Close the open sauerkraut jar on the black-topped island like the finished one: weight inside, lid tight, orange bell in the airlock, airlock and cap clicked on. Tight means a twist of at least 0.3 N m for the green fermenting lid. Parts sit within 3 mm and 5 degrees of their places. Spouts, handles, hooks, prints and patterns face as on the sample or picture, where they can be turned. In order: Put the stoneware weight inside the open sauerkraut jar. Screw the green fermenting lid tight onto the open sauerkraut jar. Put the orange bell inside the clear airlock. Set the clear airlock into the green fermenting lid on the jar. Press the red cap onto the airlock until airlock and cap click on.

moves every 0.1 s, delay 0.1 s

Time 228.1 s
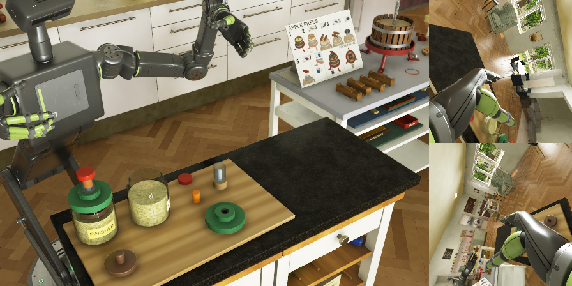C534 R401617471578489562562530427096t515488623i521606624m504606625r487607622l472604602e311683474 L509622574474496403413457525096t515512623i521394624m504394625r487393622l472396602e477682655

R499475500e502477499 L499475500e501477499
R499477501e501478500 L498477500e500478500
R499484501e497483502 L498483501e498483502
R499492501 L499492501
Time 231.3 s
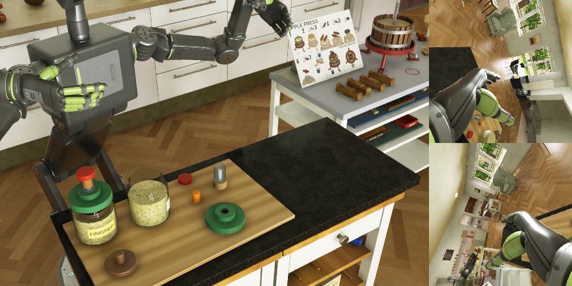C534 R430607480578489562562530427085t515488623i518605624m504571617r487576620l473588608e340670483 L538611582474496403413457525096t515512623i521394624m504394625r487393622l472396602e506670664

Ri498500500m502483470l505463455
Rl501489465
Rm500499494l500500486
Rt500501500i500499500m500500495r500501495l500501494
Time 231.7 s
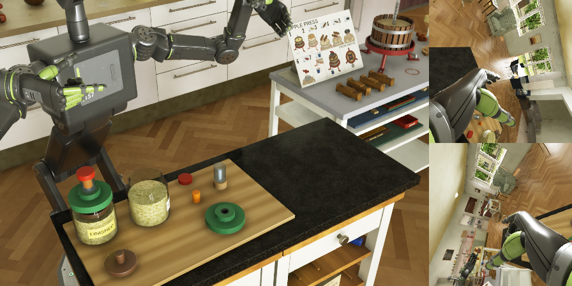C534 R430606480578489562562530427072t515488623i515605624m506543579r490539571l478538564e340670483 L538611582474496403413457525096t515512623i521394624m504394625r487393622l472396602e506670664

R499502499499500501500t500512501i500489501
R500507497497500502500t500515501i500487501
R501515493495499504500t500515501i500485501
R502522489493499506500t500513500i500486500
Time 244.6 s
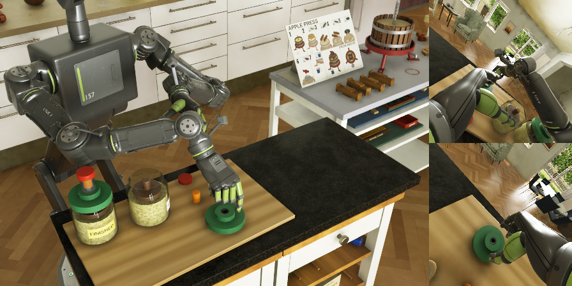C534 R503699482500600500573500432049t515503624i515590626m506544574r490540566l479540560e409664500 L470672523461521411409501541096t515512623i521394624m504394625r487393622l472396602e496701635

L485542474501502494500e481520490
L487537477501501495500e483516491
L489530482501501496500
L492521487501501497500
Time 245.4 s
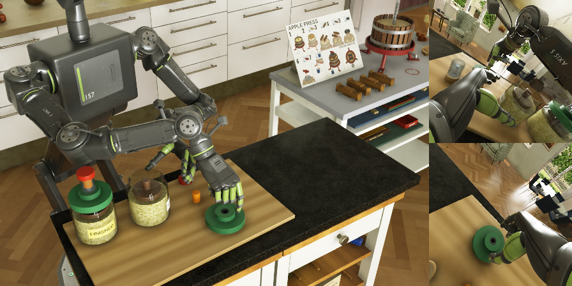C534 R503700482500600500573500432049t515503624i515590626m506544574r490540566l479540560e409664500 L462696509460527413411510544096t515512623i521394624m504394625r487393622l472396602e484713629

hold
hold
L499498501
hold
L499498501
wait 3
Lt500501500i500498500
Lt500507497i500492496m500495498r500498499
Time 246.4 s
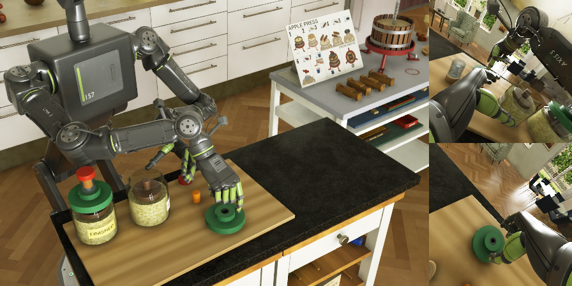C534 R503699482500600500573500432049t515503624i515590626m506544574r490540566l479540560e409664500 L462695510460527412411510544096t515512623i521394624m504394625r487393622l472396602e484713629

Lt498514492i500486492m500487492r500491495l500495497
Lt500519488i500481487m500484489r500488492l499491494
Lt500517488i500481486m500485489r500480486l498484486
Lt501511490i500489490r500486489l498484485
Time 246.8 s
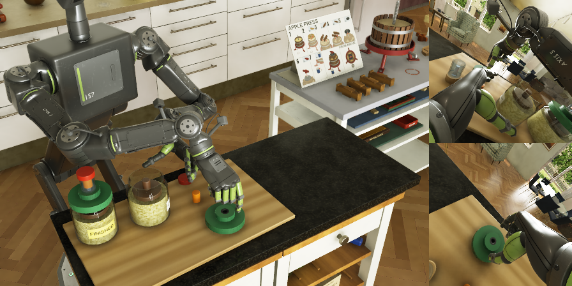C534 R503699482500600500573500432049t515503624i515590626m506544574r490540566l479540560e409664500 L462695510460527412411510544096t515529614i521379616m504380616r487383615l471390598e484713629

Li500494494m500492494r500491492
Li500498497r500496496
Lm500497497l499497497
L498499498
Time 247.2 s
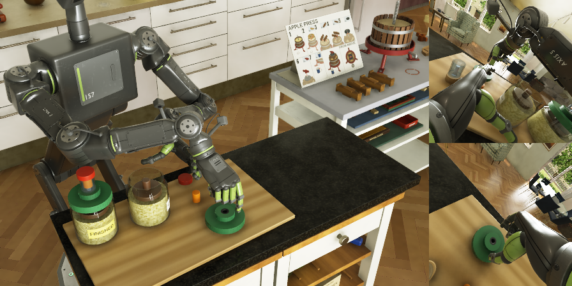C534 R503699482500600500573500432049t515503624i515590626m506544574r490540566l479540560e409664500 L462695510460527412411510544096t515536606i521371607m504370609r487370605l470376585e484713629

L496501494
L492504488
L489507481
R499501500t501503500i500498500 L487507476t500492507i500510508m500505504r500510509l502505506e490504476
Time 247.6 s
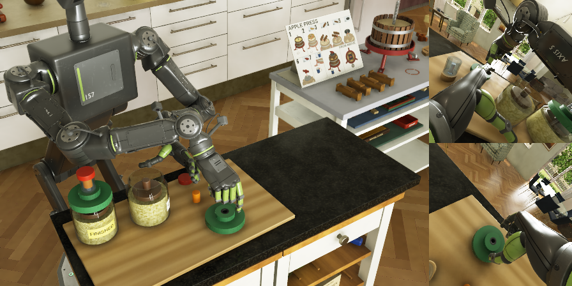C534 R503699482500600500573500432049t515503624i515590626m506544574r490540566l479540560e409664500 L460697506460527413411510544096t515536606i521370607m504370608r487369604l469376585e482714626

R498505500t501510500i500491500m500500499r500500498l500500499 L486506475t500490508e490502475
R498510500t500504500i500496500m500500501r500499500l500499500 L487505477t500495505i500505504m500505504r500505504l502505505
R499515500t500499500i500501500m500500501r500500501 L489502480i500503502m500504504r500503502l501503503
R499516501r500500501l500500501 L491501484t500501500m500504504
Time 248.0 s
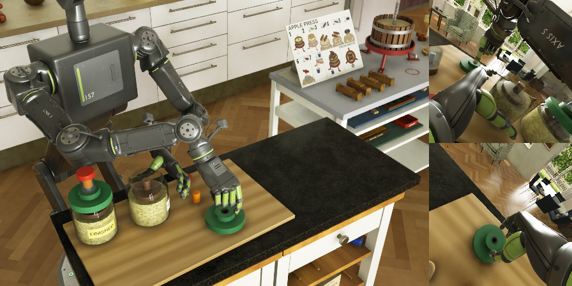C534 R503703481500600500573500432040t515509624i515584626m506544574r490540566l479539559e409665500 L455700495460527413411510544096t515529613i521379614m504375613r487378612l472382591e477716617

R499512501 L494499488t500499500m500504503
R499507501 L496499493t500498501i500498499m500501500
Lt500497501i500501500m500501500
Lt500499501i500500501m500501501
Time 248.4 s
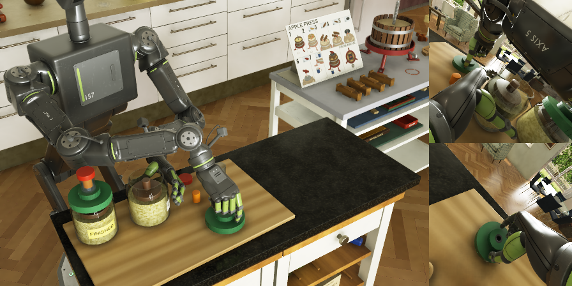C534 R503708481500600500573500432045t515506624i515587626m506544574r490540566l479539560e408668500 L452700490460527412411510544096t515527614i521380614m504379615r487379613l472383592e473716611

R499498501t500505500i500496500 Lt500499500i500501501r500505503l500504504
Lt500493504i500505503m500504502r500506504l500505505
Ri500496500 Lt500497503i500505504m500505504l500505504
Rt500504500i500496500 Lt500496503r500504503l500505504
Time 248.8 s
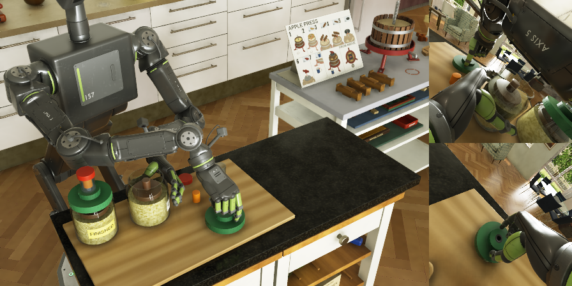C534 R503708481500600500573500432039t515510624i515584626m506544574r490540566l479539560e408668500 L452700490460527412411510544096t515523617i521383617m504382617r487384616l472387596e473716611

Ri500496500 Li500504503m500504503r500505503l500509506
Rt500503500i500496500 Lt500498501i500507504m500505503r500505503l500508505
Rt500503500i500495500 Lt500497501i500507504m500505503r500505503
Rt500504500i500495500 Lt500497502i500506504m500505503r500505502l500502501
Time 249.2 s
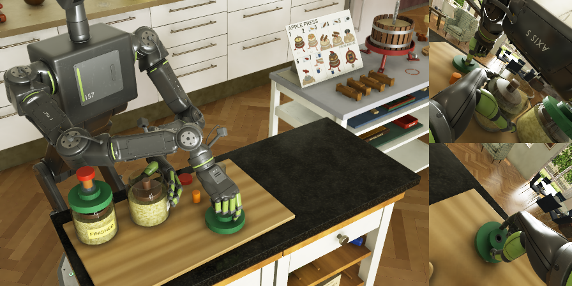C534 R503708481500600500573500432033t515514624i515579626m506544574r490540566l479539560e408668500 L452700490460527412411510544096t515520619i521389622m504388622r488391620l472398604e473716611

Rt500504500i500495500 Lt500495503i500501500m500505503r500506501
Rt500503500 Lt500495503i500501500m500505502r500505500l500499500
Rt501511499i501488498m500500497r500500498l500500498 Lt500497501m500506501r500506500l500495497
Rt502519497i502481496r500500497l501500497 Lt500498500m500505500r500506500
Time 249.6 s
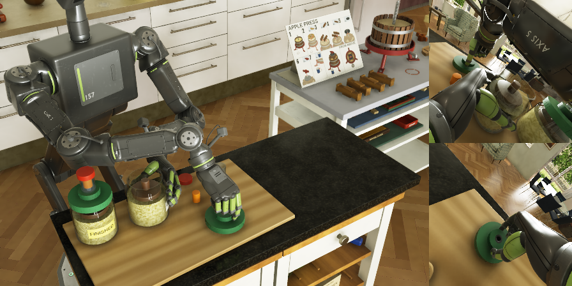C534 R503708481500600500573500432030t515515625i515576626m506544574r490540566l478539559e408668500 L453700491460527412411510544096t515519620i521390622m504395625r488398621l472397603e473716611

Rt502522496i502479495m500500497r500500497 L498499500m500505500r500506500
Rt501524495i502478495m500500497r500500497l501501497 Lm500505500r500506500
Rm500500497r500500497 Lm500505500r500501500
Rm500500497r500500497l500500498 Lt500491503i500507503m500501501r500499500l499501501
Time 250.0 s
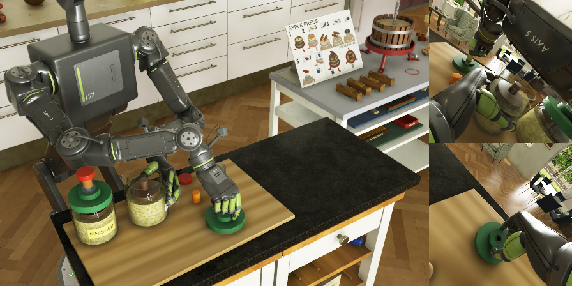C534 R503708481500600500573500432029t515516624i515575625m506544570r490540562l479540556e408668500 L452700490460527412411510544096t515519620i521391623m504399625r488403621l473396602e473716611

Rt502523495m500500497r500500497l500500498 Lt500483505i500510504m500502501r500498500
Lt500475506i500513504m500505501r500500501l500502501
Rm500500497r500501497l500501498 Lm500507500
Li500514504r500503501l500499499
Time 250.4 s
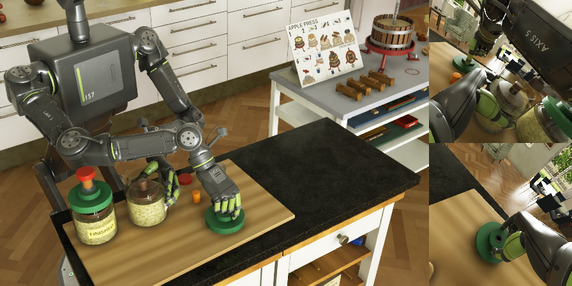C534 R503708481500600500573500432029t515516624i515576625m506544567r490540559l479540554e408668500 L452700491460527413411510544096t515516621i521392623m504398626r488401622l472398604e473716611

Ri503477495m500500497l500501498 Lm500507500l500497498
Rm500501498r499501499 Lr500502500l500496498
hold
R499498501
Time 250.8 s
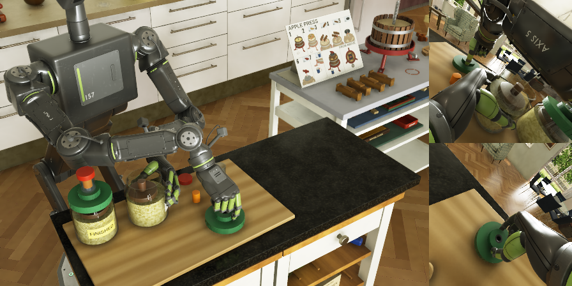C534 R503708481500600500573500432029t515516624i515576626m506545563r490541557l478541552e408668500 L452700491460527412411510544096t515517621i521392623m504399625r488402622l472395601e473716611

R499493501r500501499 Lt500477504l500502501
R498485501500499500500
R492474501500496500500
R486465502500493500500 Lt499479504r500503500l500498499
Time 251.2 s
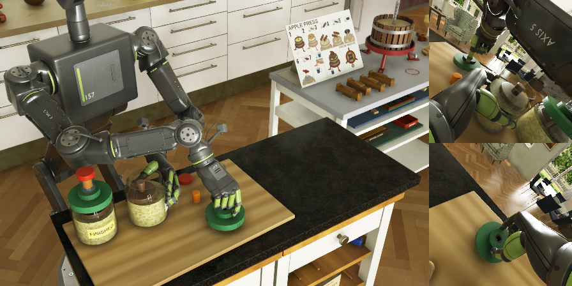C534 R502702482500600500575500434029t515516624i515576626m506545563r490542556l478541551e407666498 L452700491460527413411510544096t516516622i521391623m504398625r487401622l472396602e473716611

R481455502500489500500
R478450503500487500500
R476448503500487500500e484483487 Lm500509501l500502501
R474449504500486501500
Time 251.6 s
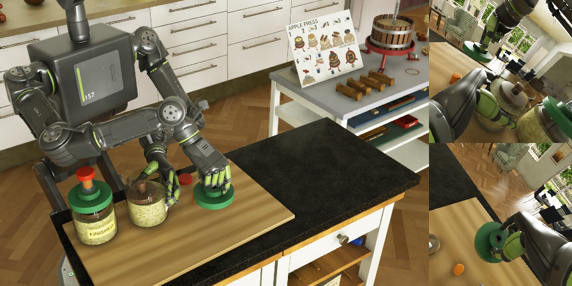C534 R495685482500600500584500446029t515517624i515576626m506545563r490542556l478541551e402660493 L452700491460527412411510544096t516516622i521391623m504398625r487401621l472394601e473716611

R469454505500485501500
R463459505500485500500 Lt498480504l500498499
R454471506501485500500
R448483507501485500500
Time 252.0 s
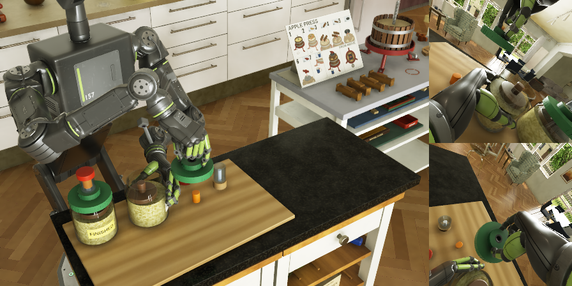C534 R481666484500600500594500465029t515517624i515576626m506545563r490542556l478541551e392653487 L452700491460527412411510544096t516516622i521391623m504398625r487401621l472395602e473716611

R445495507500485501500 Ll500502501
R446504507500487501500
R457515506501490501500e463520493
R470524505501493501500 Ll500498499
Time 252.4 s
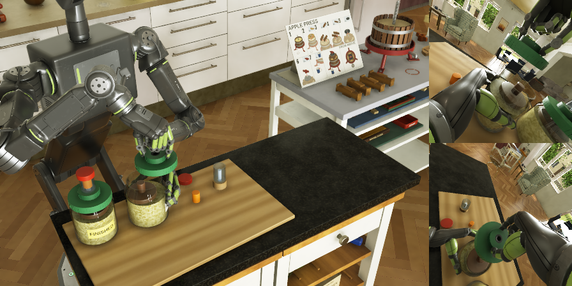C534 R456666488500600499599500486029t515517624i515576626m506545563r490542556l478541551e370659480 L452700490460527412411510544096t516516622i521391623m504398625r487401621l472396602e473716611

R485523503501496501500
R495515502
R500507502 Lt498480503l500502501
R500502502
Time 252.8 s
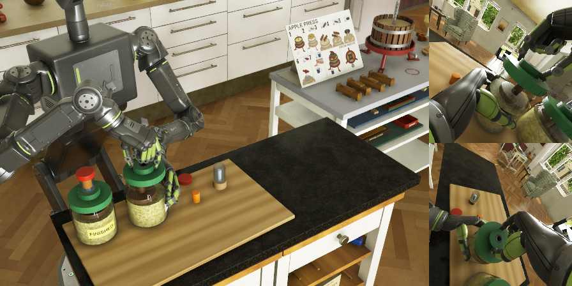C534 R452674488499600500600501490029t515517624i515576626m506545563r490542556l478541551e364663480 L452700490460527412411510544096t516516622i521391623m504398625r487401621l472395602e473716611

hold
R500499501 Lt497482503l500498499
hold
R499501500
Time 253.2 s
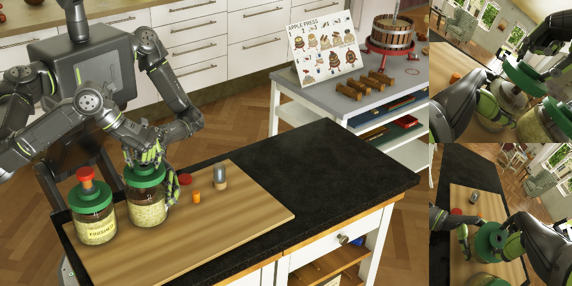C534 R452674488499600501599501490029t515517624i515576626m506545563r490542556l478541551e364663480 L452700490460527412411510544096t516515622i521391623m504397626r487401621l472395602e473716611

R498503499 Lr501504501l500502501
R498506499
R498507500
R499508501 Ll500498499
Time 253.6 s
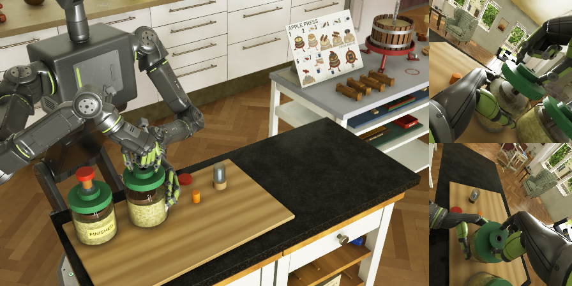C534 R452677487499600500599501490029t515517624i515576626m506545563r490542556l478541551e363664480 L452700490460527412411510544096t516515622i521391623m504397626r488400621l472396602e473716611

R500507502
R500504502
Lt496483503i500516505l500502501
hold
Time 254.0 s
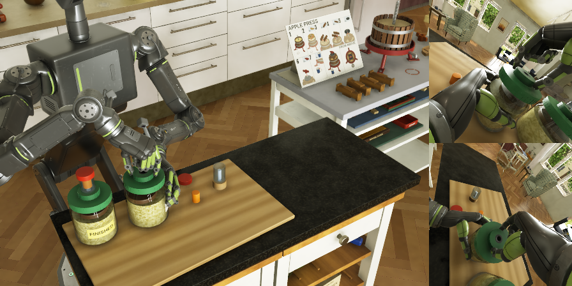C534 R452679487500600500599500490029t515516624i515575626m506545563r490542556l478541551e362666480 L452700490460527412411510544096t516515622i521391623m504397626r488400622l472396602e473716611

hold
R500501501500523500500 Lr500505501l500498499
R499501501500546501500
R499501501500555501500
R500501502500556501500e531484502 Lr500504501l500501501
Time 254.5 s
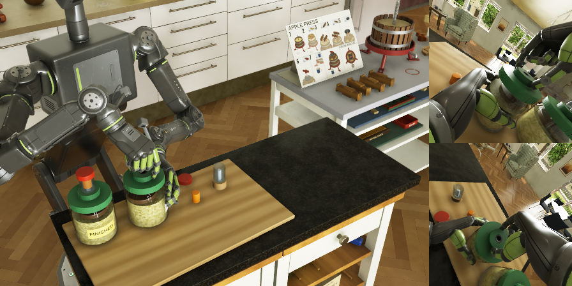C534 R451679487499600501587501450029t515516624i516575626m506545563r490542556l478541551e363664480 L452700490460527413411510544096t515515622i521391623m504397626r488401622l472394601e473716611

R500501502499557501500e534467503
R500500502499557501500e535456506 Le501499500
R500500502499557501500e536448511
R500500502500556501500e536440518
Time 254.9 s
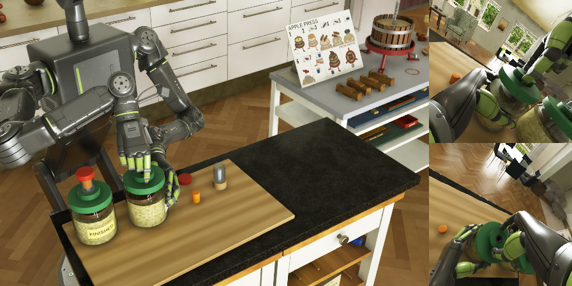C534 R451679487500600501521501402029t514516624i515576626m506545563r490542556l478541551e376652481 L452700490460527413411510544096t515515622i521391623m504397626r487400622l472395602e473716611

R499500502500557501500e535439525
R499499502499557501500e535448530
R499499502500557501500e536459533
R500498502500553501500e532474530
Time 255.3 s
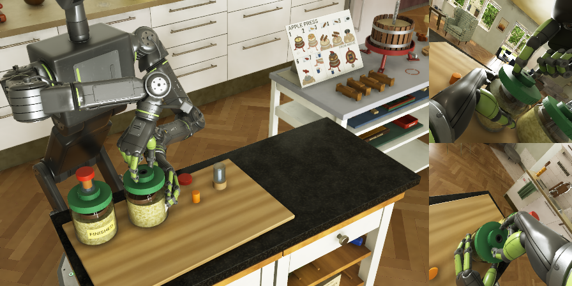C534 R451679487500600500442500419029t514517624i516576626m506545563r490542556l478541551e391628491 L452700490460527413411510544096t515515622i521391623m504397626r487400622l472395602e474716611

R500498502500534500500e520488519
hold
Lt496484503m501510501
R500498502500500500500
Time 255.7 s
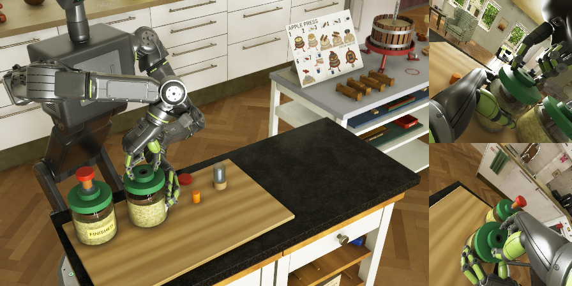C534 R451679487500600500414500448029t514517624i515576626m506545563r490542556l478541551e399621499 L452700490460527413411510544096t515515622i521391623m504397626r487400622l472395602e474716611

hold
Rt503516497i502482496
Rt501505499i500494499
Rt500499500i500501500
Rt500497500i500503500
Rt500495500i500504500
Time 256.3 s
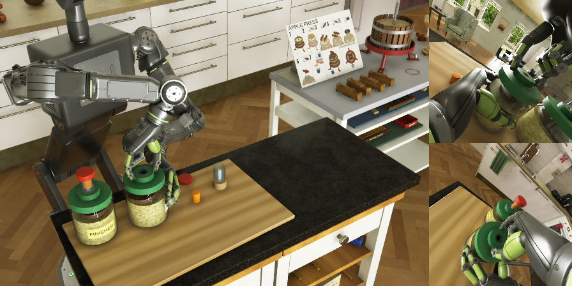C534 R451679487499600500414500448030t514516624i515578626m506545563r490542556l478541551e399621499 L452700490460527413411510544096t515516622i521391623m504397626r487401622l472395602e474716611

Rt500489500i500510500m500499505r500500503l500499502
Rt501492500m500498507r500499504l500498505
Ri500505499m500498507r500498507l500499504
R499499501500496500500m500500506
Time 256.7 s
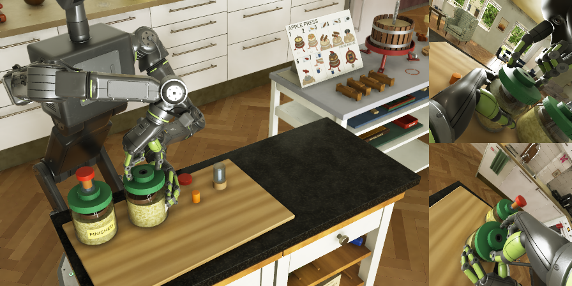C534 R452679487500600500414500448044t515506624i515588626m506543569r490541560l478540555e399621499 L452700490460527413411510544096t515516622i521391623m504397626r487401622l472395602e474716611

R499500501500477500500i500499500r500499505l501500502e491480505
R499500500500456500500r500500502e478469503
R498498500500446500500m500500501r500500502l500500502
R499499501500445500500l500500502 Lt497484503i500516505
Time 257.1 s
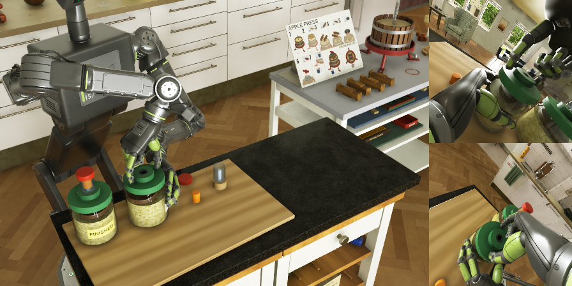C534 R452679487499600500445500417045t515506624i515588626m506543573r490540565l479540557e390612498 L452700490460527413411510544096t515516622i521392623m504398626r487401622l472395602e473715611

R500499501501445499500
R500498501501445499500
R499499501500445499500
R499499501500445500500
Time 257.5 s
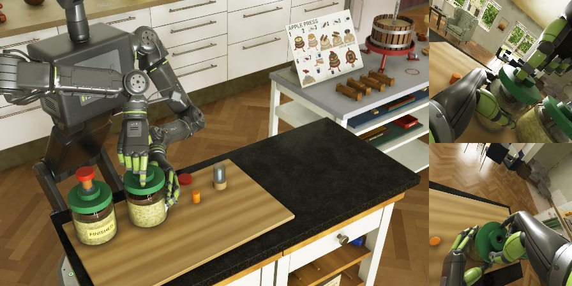C534 R452679487499600501514501401045t515506624i515587626m506543574r490540566l478540559e376612492 L452700490460527413411510544096t515516622i521392623m504397626r488401622l472395602e474715611

R499499501500448500500l500499501
R500499501501450499500
R500499501501454499500
R500499500501457499500
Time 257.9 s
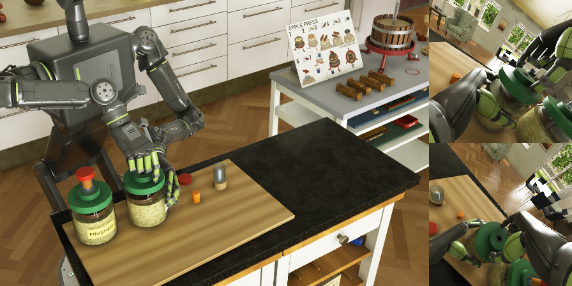C534 R452679487499600500585501448045t515506624i515587626m506543574r490540566l478539560e355624484 L452700490460527413411510544096t515516622i521392623m504397626r488401622l472395602e474715611

R500499500500461500500e490516495
R500499500500476500500
hold
R499499502500499500500
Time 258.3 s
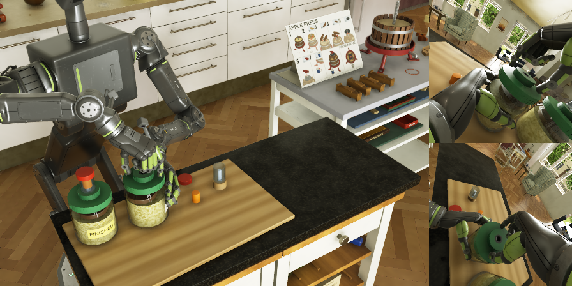C534 R452679487499600500599501489045t515506624i515587626m506543574r490540566l478539560e352628483 L452700490460527413411510544096t515516622i521392623m504397626r488401622l472395602e474716611

Rt500506500i500496500
hold
R500499501i500496500
Rt500504500i500496500
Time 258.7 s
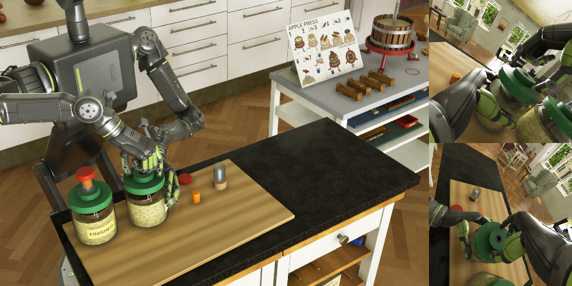C534 R451679487500600500600500490039t515510624i516584626m506543574r490540566l478539560e352628483 L452700490460527413411510544096t515516622i521392623m504397626r488401622l472395602e474716611

Rt499504500i499495500
hold
Rt500504500i500495500
Rt500498500i500495500
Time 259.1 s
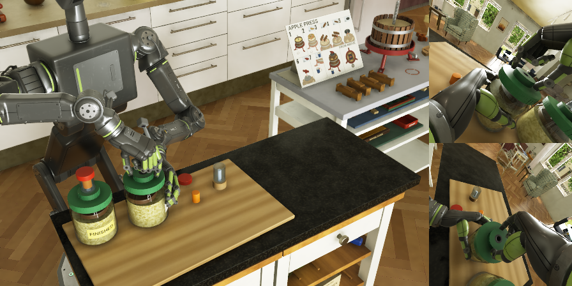C534 R451679487499600500600501490033t515513624i515579626m506543574r490540566l478539560e352628483 L452700490460527413411510544096t515516622i521392623m504397626r488401622l472395602e474716611

Rt500498500i500494500 Lt498484503m500510501
Rt500505500
Rt501514499i502488498m500500498r500501498l501501498
Rt502522497i503480495m500500497r500500497
R500499502500503500500t502522496i503479494m500500497r500500497l501501497
R500499502500517500500t501523495i502477494m500500497r500500497
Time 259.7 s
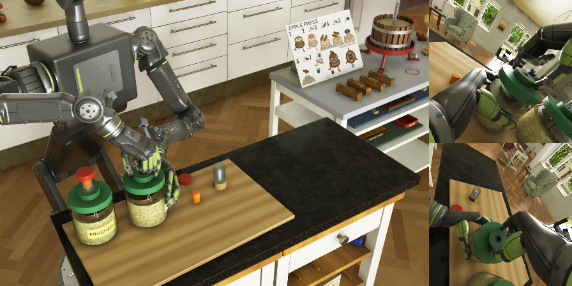C534 R452679487499600500600501490029t515515624i515575626m507543572r490540564l479539558e352628483 L452700490460527413411510544096t515516622i521392623m504397626r488401622l472395602e474716611

R499499502500532500500t502523496m500500497r500500497l501500498
R500499502499541500500i502478495m500500497r500500497l500500498
R500499502499546500500m500500497r500500497l500500498e525487505
R500499501500550500500
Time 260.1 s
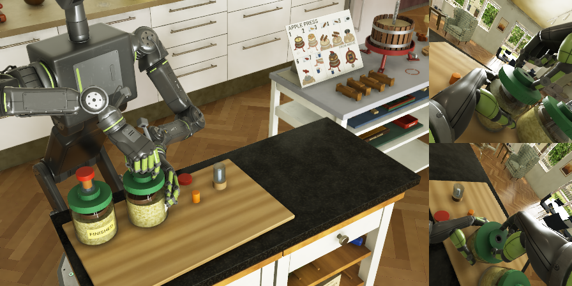C534 R451679487499600500588501452029t514515624i515575625m507543568r490540561l479540555e355623485 L452700490460527413411510544096t516516622i521392623m504397626r487401622l472395602e474716611

R500499501500554500500m500500497r500501497l500501498
R500499502499556501500
R500499502499556501500e552484521
R500499502499556501500t504523496m500501498r500501499l500501498
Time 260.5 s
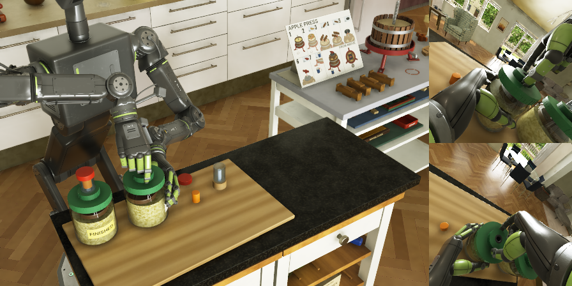C534 R451679487500600501528501404029t514515624i515575625m507543565r490541558l479541553e372617489 L452700490460527413411510544096t516516622i521392623m504397626r488401622l472395602e474715611

R500499502500556501500e548496522
R501499502500556501500
R501499503499557500500m500501499r499501499e540507519
R501499503499551500500
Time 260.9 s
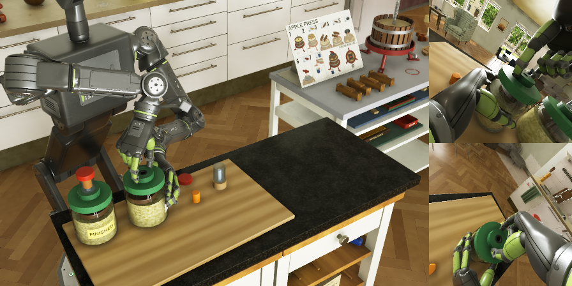C534 R451679487499600500440500420029t514516624i515575625m507544563r490542557l478542551e395615499 L452700490460527413411510544096t516516622i521392623m504397626r488401622l472395602e474715611

R501499503500531500500
R500499502
R500499502501502500500
hold
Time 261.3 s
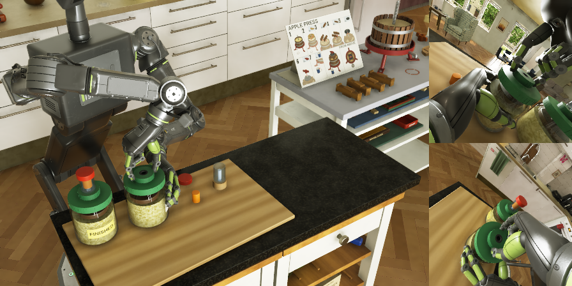C534 R451679487500600499415499448029t514516624i515576626m507545562r490542556l478542551e399617501 L452700490460527413411510544096t516515622i521392623m504397626r488401622l472395602e474715611

hold
Rt503515498i502484497
Rt501504500i501495500
Rt500499500i500501500
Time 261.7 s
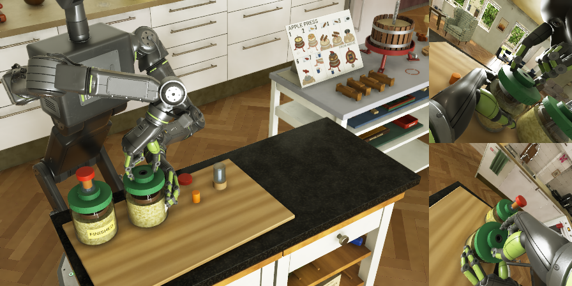C534 R451679487499600500414499449029t514516624i515576626m507545562r490542556l478542551e399617501 L452700490460527413411510544096t516515622i521392623m504397626r488401622l472395602e474715611

Rt500496500i500503500
Rt500495500i500505500m500500501
Rt500490500i500510500m500499505r500498503l500499501 Lr501505501
Rt501493500m500499506r500498506l501498505
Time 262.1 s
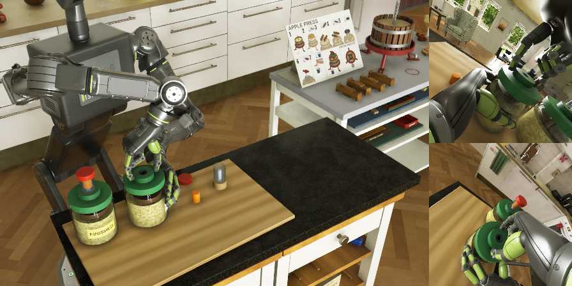C534 R451679487500600500414500449037t514512625i515582626m507545563r490542556l478542551e400617501 L452700490460527413411510544096t516516622i521392623m504397626r488401622l472395602e474716611

Ri500504499m500500506l500499504
R499499501500494500500m500500506l500499502
R499499501500475500500m500499505r500500502l501499504
R499498501500455500500m500499504r500500502l501499504
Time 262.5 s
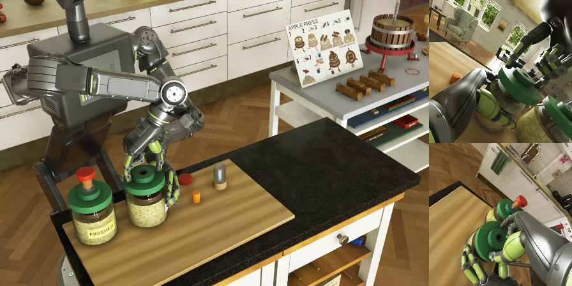C534 R452679487500600500416500446045t515506624i515588625m507544570r490540562l478540555e399617501 L452700490460527413411510544096t516516622i521392623m504398626r488401622l472395602e474716611

R499498501500446500500r500500502e467487488
R499498501501444499500r500500502
R499499501501445499500r500500502l500500501
R500499501500445500500e455503482
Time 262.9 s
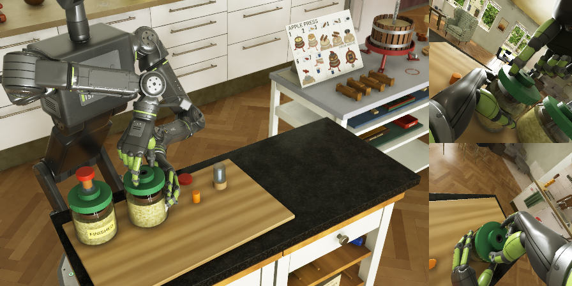C534 R452679487500600501485501401045t515506624i515588625m507543574r490540565l479539559e380613493 L452700490460527413411510544096t516515622i521392623m504397626r488401622l472395602e474716611

R500499501500445500500
R499499502500446500500
R499499501501448499500
R499499501501450499500e464521488
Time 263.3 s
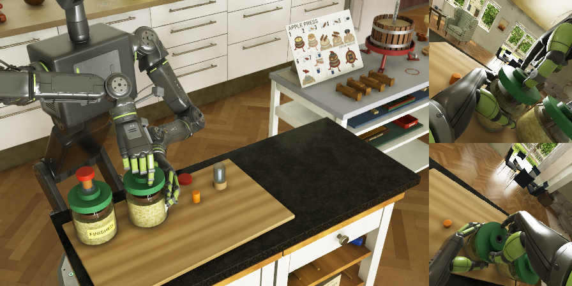C534 R452679487499600500562501422045t515506624i515588625m507543574r490540566l478539560e361619486 L452700490460527413411510544096t516515622i521392623m504397626r488401622l472395602e474716611

R499500501501454500500
R500499501500458500500
R500499501500463499500
R500499501501478499500
